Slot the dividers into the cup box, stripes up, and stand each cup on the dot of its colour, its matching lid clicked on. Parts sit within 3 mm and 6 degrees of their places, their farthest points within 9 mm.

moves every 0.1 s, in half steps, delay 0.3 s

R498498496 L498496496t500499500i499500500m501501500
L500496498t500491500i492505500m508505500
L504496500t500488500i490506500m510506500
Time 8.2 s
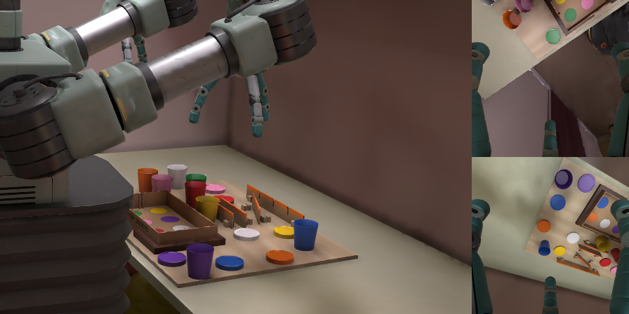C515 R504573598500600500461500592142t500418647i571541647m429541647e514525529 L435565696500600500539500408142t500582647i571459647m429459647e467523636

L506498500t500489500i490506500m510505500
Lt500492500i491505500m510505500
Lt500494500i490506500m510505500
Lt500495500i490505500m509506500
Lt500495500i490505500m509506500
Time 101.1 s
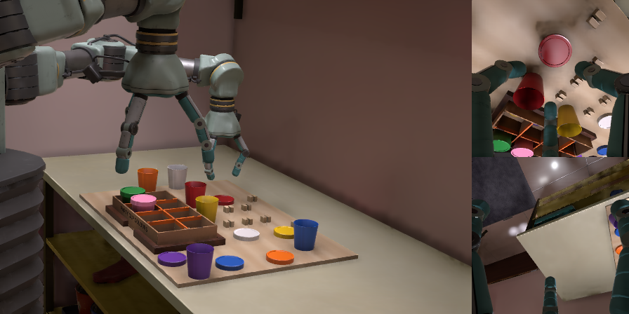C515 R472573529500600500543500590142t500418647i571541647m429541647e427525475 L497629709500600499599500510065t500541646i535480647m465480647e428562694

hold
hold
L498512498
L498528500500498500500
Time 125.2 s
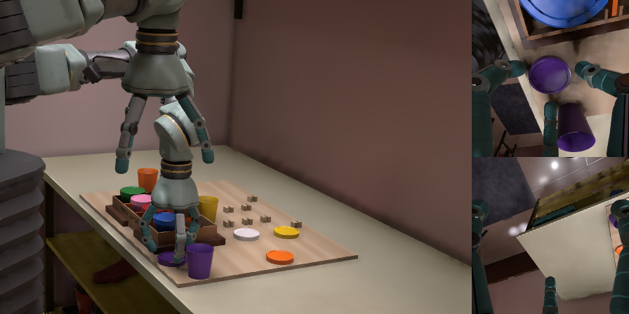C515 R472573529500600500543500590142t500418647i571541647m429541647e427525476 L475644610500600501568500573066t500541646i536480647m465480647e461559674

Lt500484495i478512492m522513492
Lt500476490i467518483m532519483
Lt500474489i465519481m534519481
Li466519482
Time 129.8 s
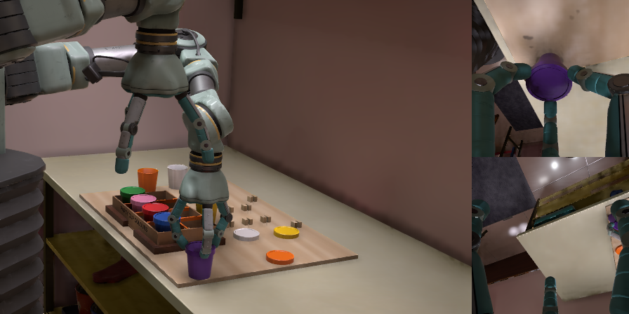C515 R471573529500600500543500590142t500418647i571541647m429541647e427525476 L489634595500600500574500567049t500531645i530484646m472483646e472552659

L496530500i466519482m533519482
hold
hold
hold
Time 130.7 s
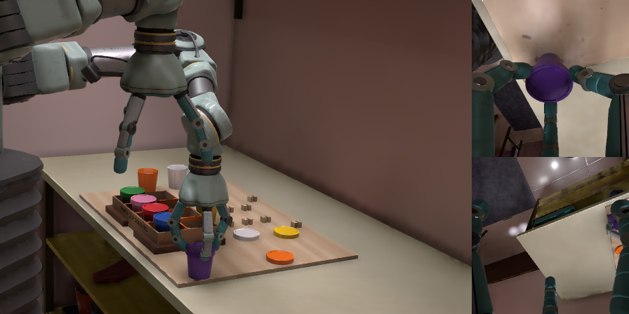C515 R471573529500600500543500590142t500418647i571541647m429541647e427525476 L489634595500600500574500567049t500532645i530485645m472484645e472553659

L467362595
L460390627
L459424644
L459460654
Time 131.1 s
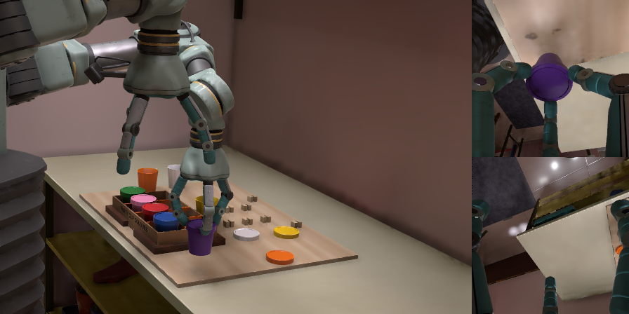C515 R472573529500600500543500590142t500418647i571541647m429541647e427525476 L488618602500600500574500567049t500532645i530485645m472484645e464547668

L459484656
L457494656
L455498656
L455500656
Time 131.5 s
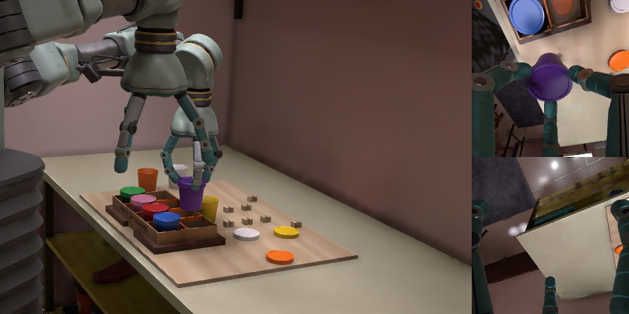C515 R471573530500600500543500590142t500418647i571541647m429541647e427525476 L481608626500600499574500567049t500532645i530485645m472484645e445556686

L455506656e373552542
L459526650e375520536
L463552635
L472582603
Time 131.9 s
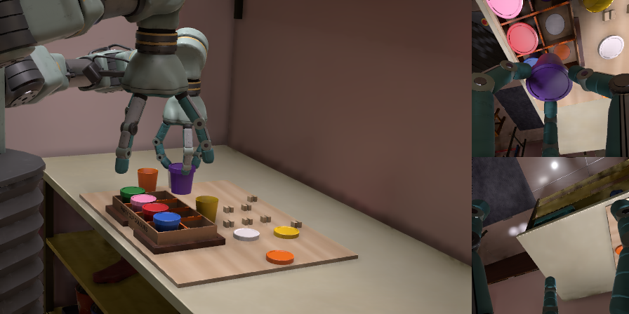C515 R471573529500600500543500590142t500418647i571541647m429541647e427525475 L475609650500600499574501567049t500532645i530485645m472484645e424571695

L480600567
L489600534
L494588512502500498500e480534497
L496564502e490528496
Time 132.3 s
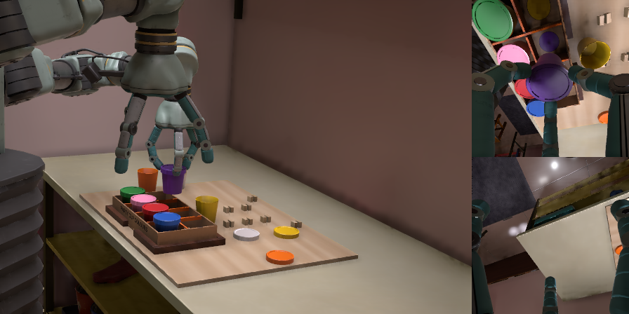C515 R471573529500600500543500590142t500418647i571541647m429541647e427525476 L470620669500600499574501567049t500532645i530485645m472484645e408574699

L498542498e498522496
hold
L498506500
hold
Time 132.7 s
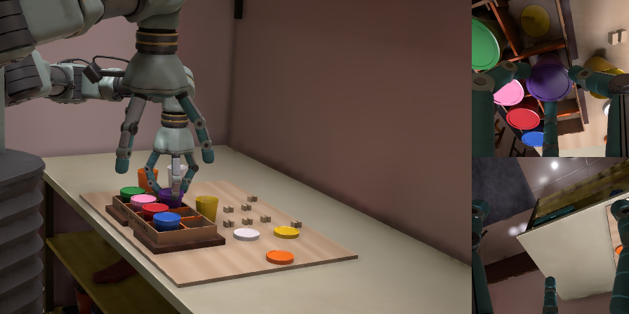C515 R472573529500600500543500590142t500418647i571541647m429541647e427525476 L470632670500600500574500567049t500532645i530485645m472484645e405578698

hold
L496498500
L496496500
L494498498
L496500498t500481493i473514488m526515488
Lt500494498i490505497m509505497
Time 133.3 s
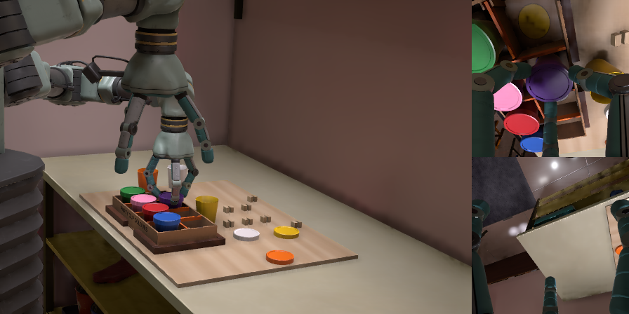C515 R471573529500600500543500590142t500418647i571541647m429541647e427525476 L470633670500600500574500567049t500532645i530485645m472484645e405579698

L496498500t500501500i501500500m499500500
Lt500502500i502499500m498499500
L496494500t500502500i502498500m498499500
L498478498t500503500i503498500m498498500
L502460496m498499500
L520450487t500502500i501499500m497498500
L543454476t500503501i501498501m497498501
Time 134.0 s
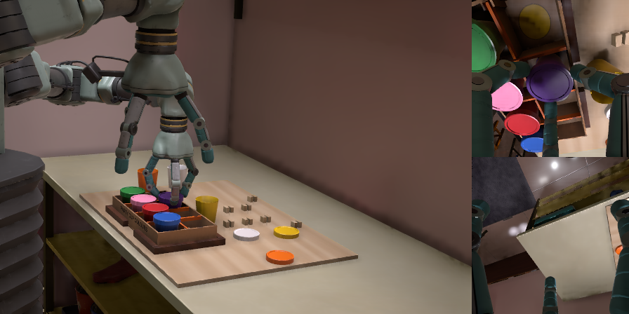C515 R471573529500600500543500590142t500418647i571541647m429541647e427525476 L469633671500600500574500567056t500535645i533483645m469483645e404579698

L581470461t500503501e602472484
L610482446e631462473
L632492437i500499500
L640494435t500501500i500499500
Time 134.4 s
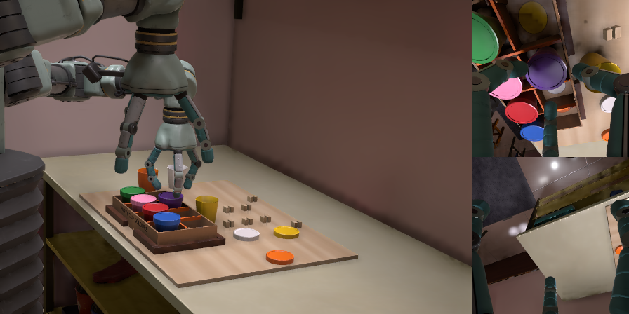C515 R471573529500600500543500590142t500418647i571541647m429541647e427525476 L473627669500600500574500567062t500538646i535481646m466481646e412575698

L638496435
L628500437m499499500
L602512448
L573524463
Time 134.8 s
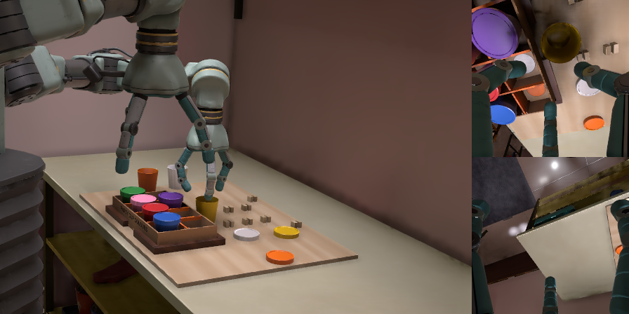C515 R472573529500600500543500590142t500418647i571541647m429541647e427525476 L491626660500600500574500567064t500540646i535480646m465480646e429568694

L539522481e545490470
hold
hold
hold
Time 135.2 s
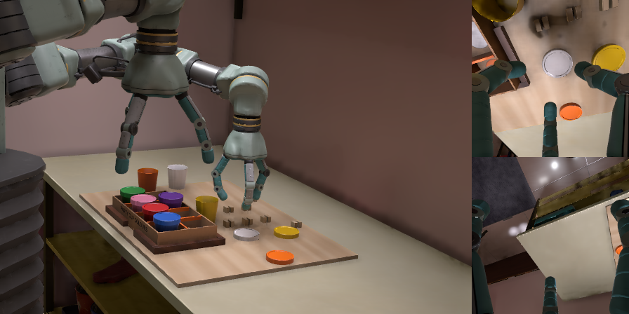C515 R472573529500600500543500590142t500418647i571541647m429541647e427525475 L511628651500600500574500567066t500540646i535480646m465479646e449557683

L496496498
hold
hold
L498510498
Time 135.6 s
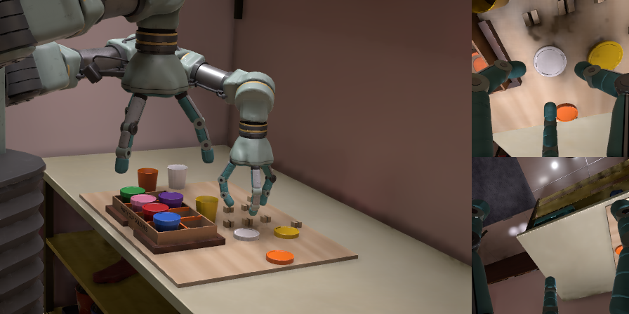C515 R471573530500600500543500590142t500418647i571541647m429541647e427525476 L512630651500600500574500567066t500540646i535480646m465479646e450557683

L498526498
L498550500
L498564500
L498568500
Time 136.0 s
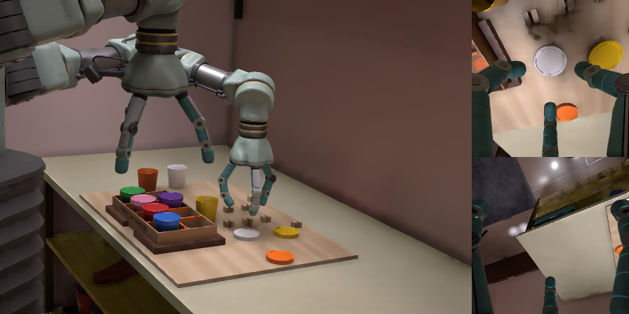C515 R471573529500600500543500590142t500418647i571541647m429541647e427525476 L512630651500600500574500567066t500540646i535480646m465479646e450557683

L498560498
L498544498500500500500
L498528498t500497500i497502500m503502500
Lt500489500i490506500m510506500
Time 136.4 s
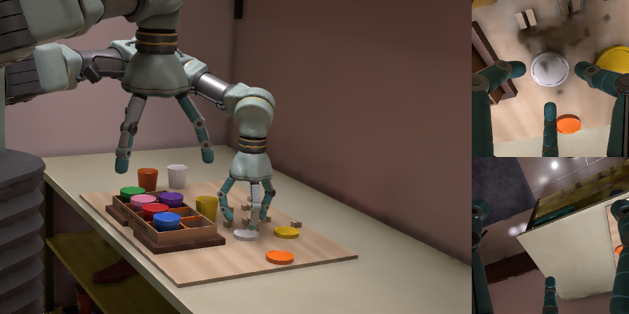C515 R471573529500600500543500590142t500418647i571541647m429541647e427525476 L513641651500600500574500567066t500540646i535480646m465479646e452559681

Lt500494499i492505498m508505498
Lt500485496i479512493m521512493
Lt500476490i469518484m529517485
Lt500473489i467519483m531517484
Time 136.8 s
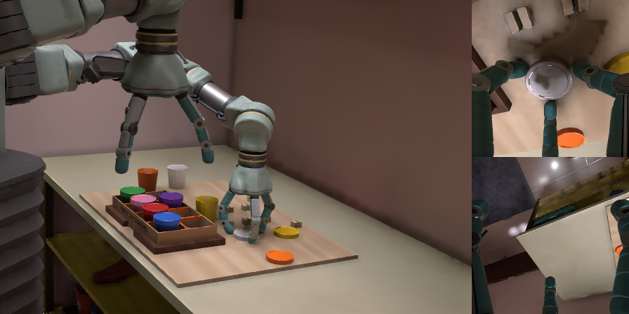C515 R471573529500600500543500590142t500418647i571541647m429541647e427525476 L513645651500600500574500567055t500534646i531482646m469482646e454560680

hold
Li468520483
hold
L496488502
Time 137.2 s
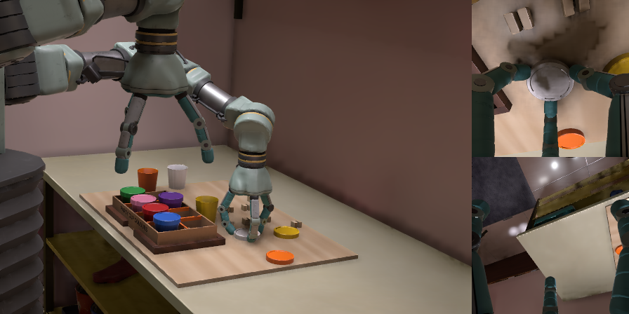C515 R471573529500600500543500590142t500418647i571541647m429541647e427525476 L513646651500600500574500567050t500533645i529483645m473484645e454560680

L494470506
L485440525498500498500
L472406549
L455384580496500496500
L442382606494500494500i469521483m529517485
L430406625494500494500
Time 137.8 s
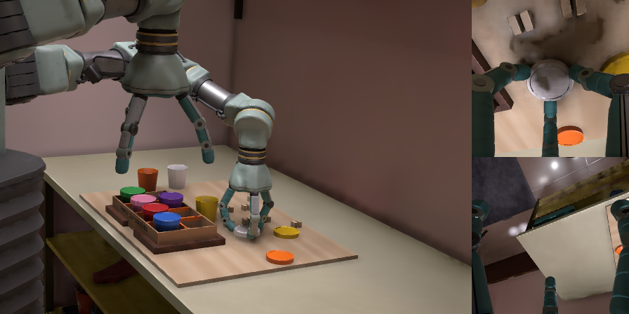C515 R472573529500600500543500590142t500418647i571541647m429541647e427525476 L512641653500600500574500567050t500533645i529483645m473484645e449560683

L427440635494500494500
L427470637494500494500e401546537
L427486637494500494500
L427494637494500494500
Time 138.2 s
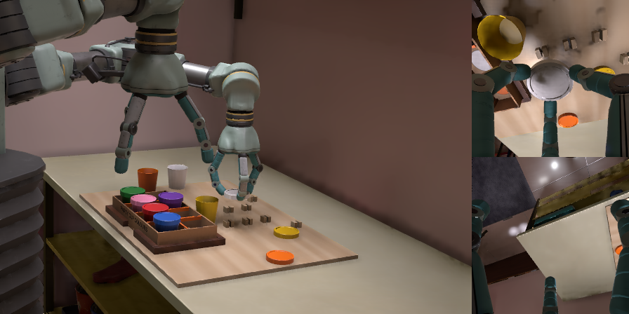C515 R471573529500600500543500590142t500418647i571541647m429541647e427525476 L503624669503600497574500567050t500533645i530483645m473484645e431565693

L427496637494500494500
L427498639494500494500
L427496639494500494500e442506510
L427498639494500494500e456500508
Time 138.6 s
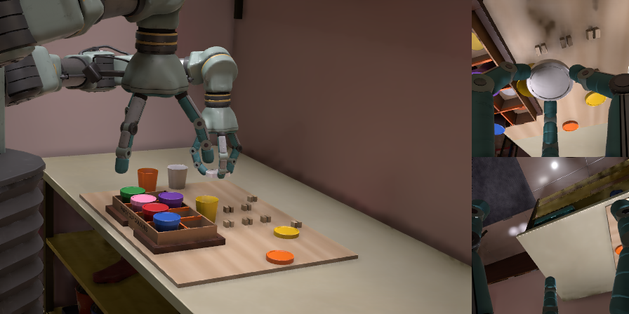C515 R471573529500600500543500590142t500418647i571541647m429541647e427525475 L492622691507599493574500567050t500533645i530483645m473484645e416570698

L427498637494500494500i469522483e468496505
L429504635494500494500e482492503
L432510628496500494500e496492500
L440524610496500494500
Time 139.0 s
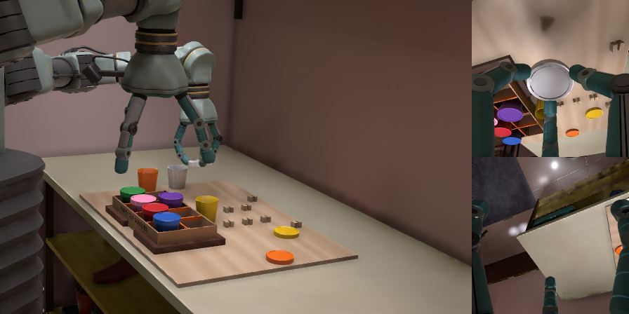C515 R471573529500600500543500590142t500418647i571541647m429541647e427525475 L481622713510599488574500567050t500533645i530483645m473484645e407571699

L455534582
L470534551
hold
L492508508
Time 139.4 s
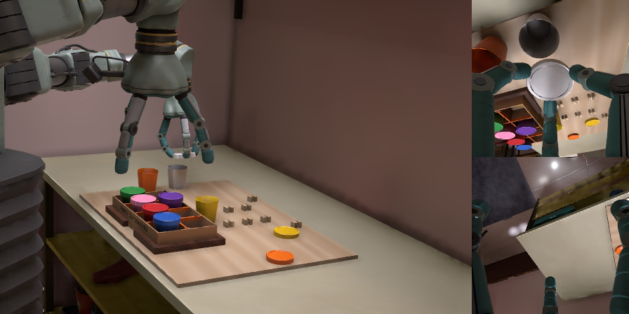C515 R471573529500600500543500590142t500418647i571541647m429541647e427525475 L470624733513598485574500567050t500533645i530484645m474484645e406570699

Lm527518485
hold
hold
L496504496500500498500
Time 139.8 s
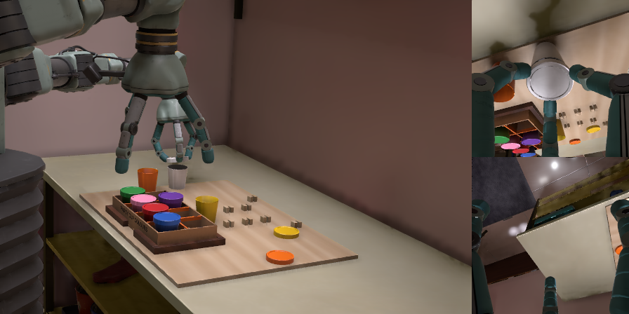C515 R471573529500600500543500590142t500418647i571541647m429541647e427525475 L468628738514598485574500567050t500533645i530484645m474484645e407570699

L496510496
L496516496
L496514496
L498510496
L500506494
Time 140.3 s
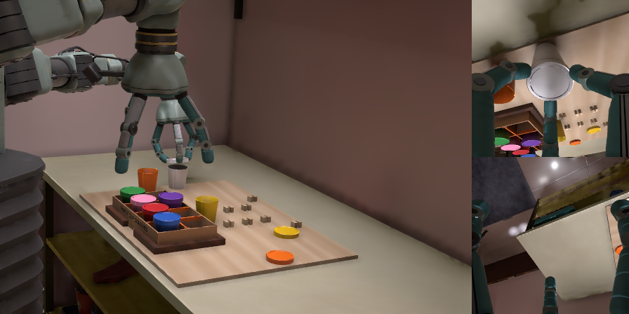C515 R471573529500600500543500590142t500418647i571541647m429541647e427525475 L468629738514598485574500567050t500533645i530484645m473485645e407571699

L502502492
L502500492504500502500
L502500494508500508500i468521482m526517486
L500502494514500514500
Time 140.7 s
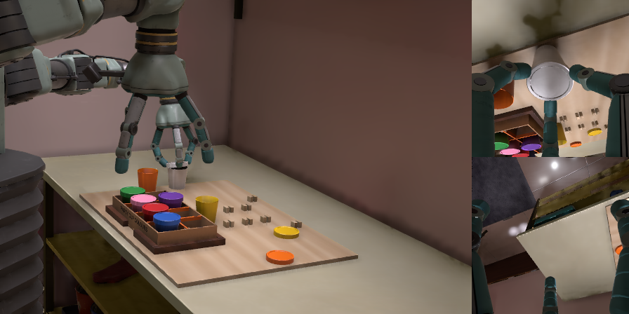C515 R471573529500600500543500590142t500418647i571541647m429541647e427525475 L468632737514598485574500567050t500533645i530484645m473485645e407573699

L500502496519500517500
L500502496521500519500
L500500496519500515500
L500500498514500512500
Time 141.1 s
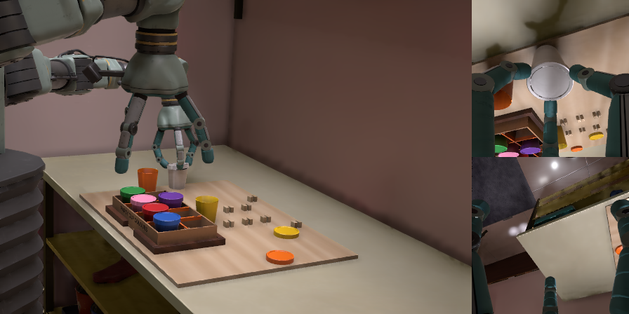C515 R471573529500600500543500590142t500418647i571541647m429541647e427525475 L469633736510599489574500567050t500533645i530484645m473485645e407572699

L498498498t501473488
hold
hold
hold
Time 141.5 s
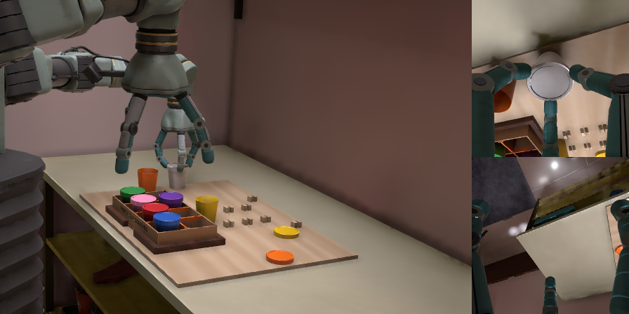C515 R471573529500600500543500590142t500418647i571541647m429541647e427525475 L469633737501600499574500567050t500533645i530484645m473485645e408570699

L496506498
L498516498e508516496
L498524498i468522482m525517487
L496528500t501474489
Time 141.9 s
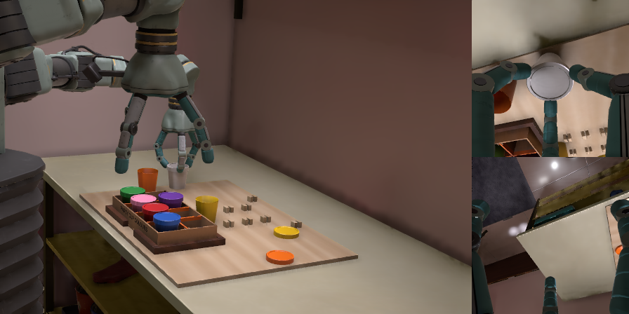C515 R471573529500600500543500590142t500418647i571541647m429541647e427525475 L469633737501600500574499567050t500533645i530484645m473485645e408570699

L496532500
L496532502t500475490i467518483m530517484
L496530502
hold
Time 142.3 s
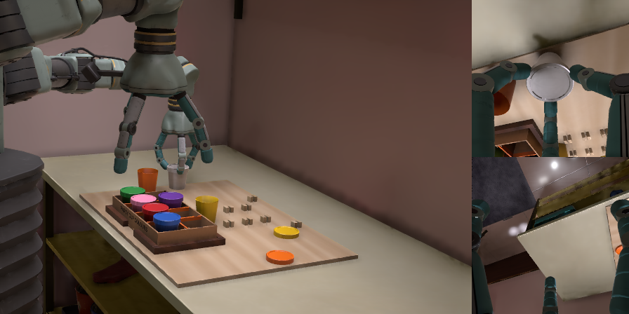C515 R471573529500600500543500590142t500418647i571541647m429541647e427525476 L469635736501600500574499567049t500533645i530484645m473485645e409572699

hold
L494510502
L494488500
L496450492
L499410476e486464506
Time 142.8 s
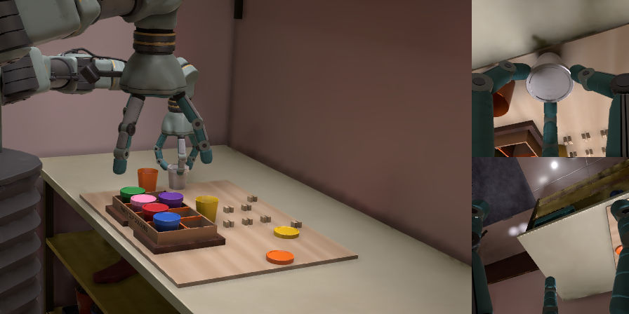C515 R471573529500600501543500590142t500418647i571541647m429541647e427525476 L469635736502600501574498567049t500533645i530484644m474485644e409572699

L502372440500500500500e476456507
L503360404
L506382372
L509414356
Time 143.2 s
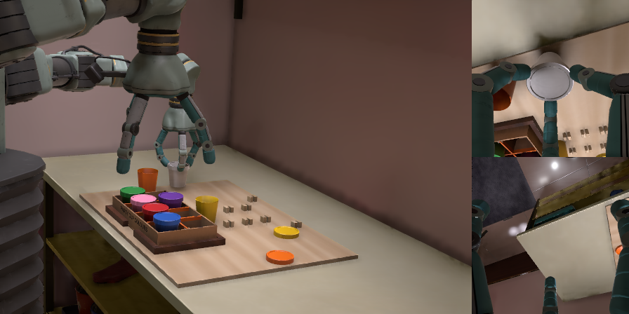C515 R472573530499600500543500590142t500418647i571541647m429541647e427525476 L469628735501600500574500567049t500533645i530483645m473485645e406567700

L513454347e500498500
L515478345e514514498
L515492343
L514496339
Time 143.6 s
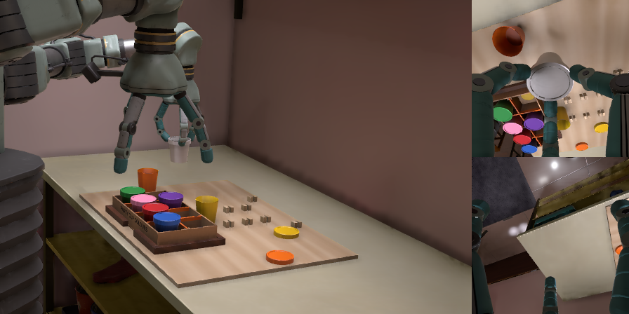C515 R471573529500600500543500590142t500418647i571541647m429541647e427525475 L471610716501600501574499567049t500533645i530483645m473485645e402563700

L512498339
L510498340e558512492
L511498346e572510487
L511506352e579510483
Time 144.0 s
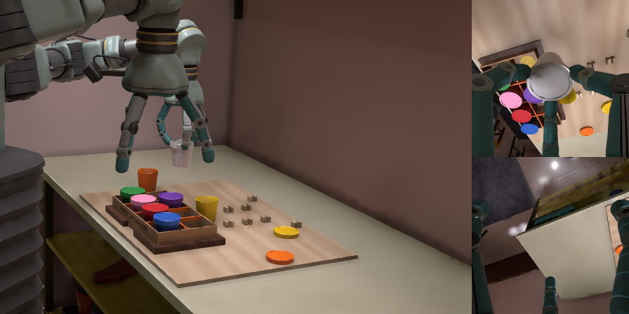C515 R471573530500600500543500590142t500418647i571541647m429541647e427524475 L474609691501600501574499567049t500533645i530483645m473485645e406565700

L510530374i468520483m530516483
L506558398
L502586436
L499600464
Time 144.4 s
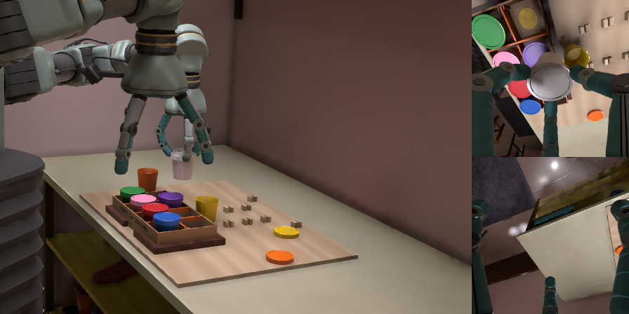C515 R471573529500600500543500590142t500418647i571541647m429541647e427525476 L476609666501600501574499567049t500533645i530483645m473485645e417567698

L498596488e502514498
L496582496e500516498
L498558500
L498538500
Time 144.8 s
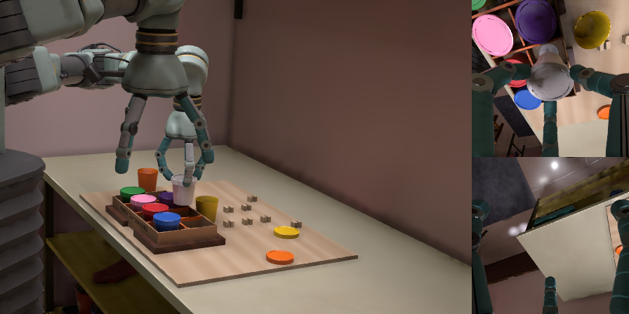C515 R471573529500600500543500590142t500418647i571541647m429541647e427525476 L477623656500600501574499567049t500533645i530484645m474485645e420569697

L498520500500500500500
hold
hold
hold
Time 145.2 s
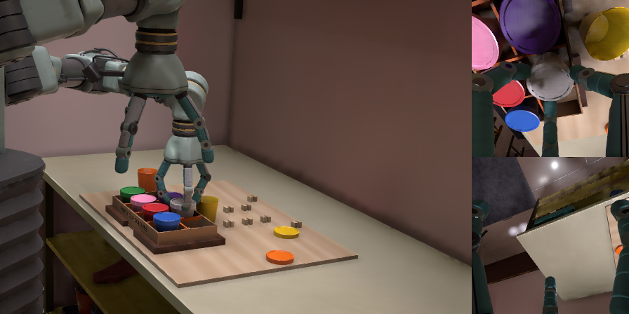C515 R471573529500600500543500590142t500418647i571541647m429541647e427525476 L477632656500600500574500567049t500533645i530484645m474485645e420570697

hold
L496496500
L496494500
L496496498
L496500498t500481493i474515489m523513489
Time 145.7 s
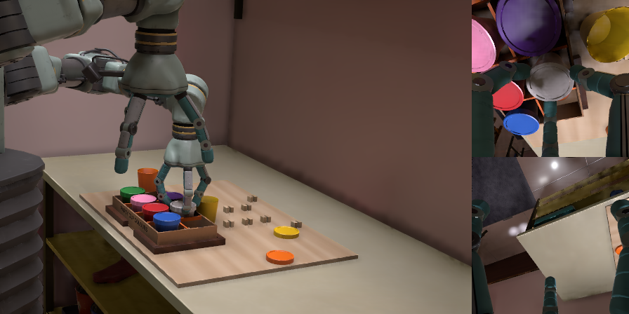C515 R471573529500600500543500590142t500418647i571541647m429541647e427525476 L477633656500600500574500567049t500533645i530484645m474485645e420570697

L496500498t500493498i491505497m508505497
L496498500t500501500i501500500m499500500
L496496500t500502500i501499500m499499500
L496492500t500503500i502499500m498498500
L498476498i502499500m498498500
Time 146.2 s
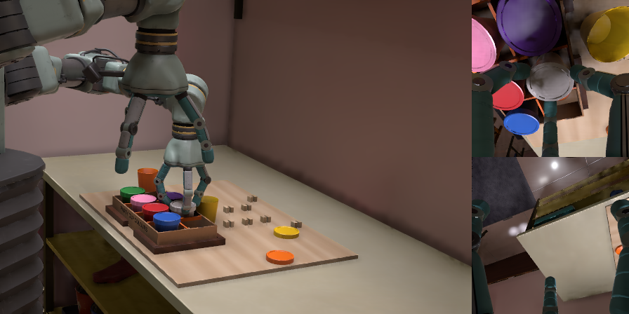C515 R471573529500600500543500590142t500418647i571541647m429541647e427525476 L477633655500600500574500567052t500535645i531483645m472484645e420570697

L502460496t500502500i502499500
L521452483m496498500
L543456466t500502501i501498501m496498501
L578470443t500502501m496498501
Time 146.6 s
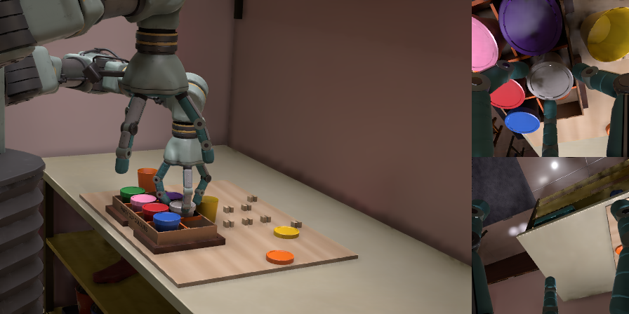C515 R471573529500600500543500590142t500418647i571541647m429541647e427525476 L477631655500600500574500567058t500538645i534482645m470482645e420570697

L605484424t500502501i501498501
L625492412
L631496405
L633496403m499500500e641442399
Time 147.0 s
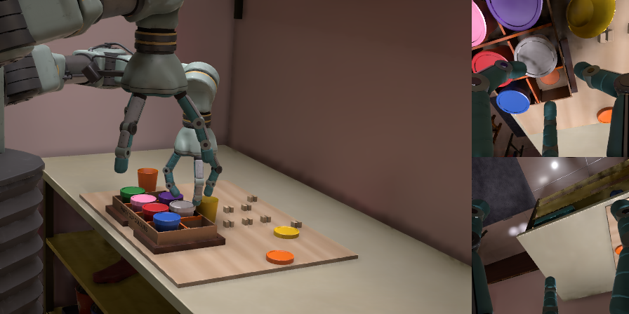C515 R471573529500600500543500590142t500418647i571541647m429541647e427525476 L487626649500600500574500567064t500540646i535480646m466480646e432564693

L633496403e634452387
L629496407e624462380
L621498412e606472380
L596512429e582490397
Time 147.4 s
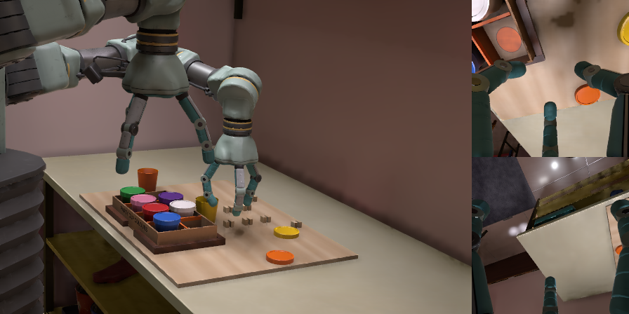C515 R472573529500600500543500590142t500418647i571541647m429541647e427525476 L509626634499600500574500567065t500540646i535480646m465480646e455555678

L568524448e559504420
L537522473e534514453
L516512487e517510475
hold
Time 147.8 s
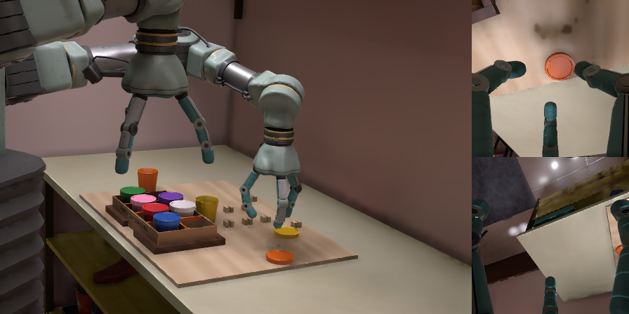C515 R472573529500600500543500590142t500418647i571541647m429541647e427525476 L526628622499600500574500567065t500540646i535480646m465480646e470552662

hold
hold
hold
L498510498
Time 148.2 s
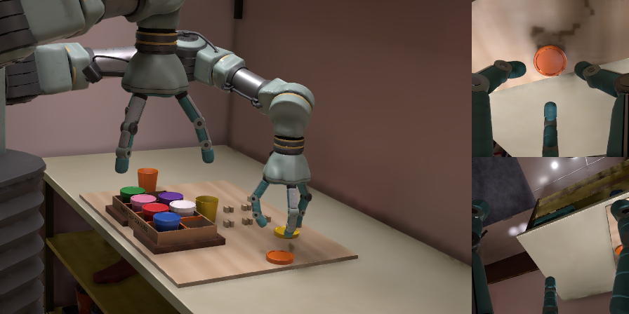C515 R471573530500600500543500590142t500418647i571541647m429541647e427525476 L529630620500600500574500567065t500540646i535480646m465480646e472553659

L498526500
L498550500
L498564500
L498568498
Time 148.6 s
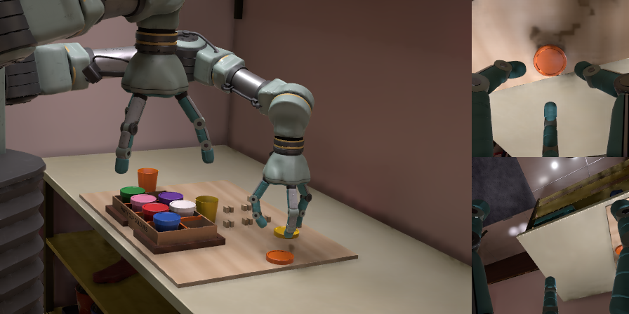C515 R471573529500600500543500590142t500418647i571541647m429541647e427525476 L529631620500600500574500567065t500540646i535480646m465480646e472554659

L498560498
L498544498
L498528498t500496500i497502500m503502500
Lt500489500i490506500m510505500
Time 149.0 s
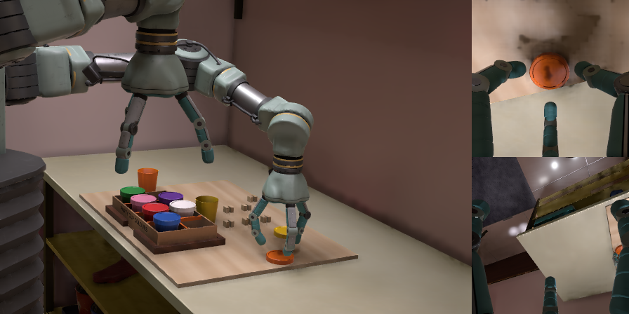C515 R471573529500600500543500590142t500418647i571541647m429541647e427525476 L529642620500600500574500567065t500540646i535480646m465480646e473559657

Lt500493499i491505499m509505499
Lt500484495i478513493m521512493
Lt500475489i467519483m531518484
Lt500473489i465520481m533518482
